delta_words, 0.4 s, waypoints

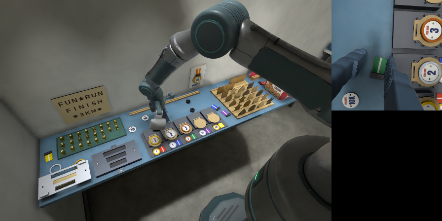R 3 700 593, 26 96 8, 19 3 -98, 38. Base. Camera 733, 0 73 68, 100 0 0

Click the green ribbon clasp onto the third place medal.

R left 2 down 9 away 16
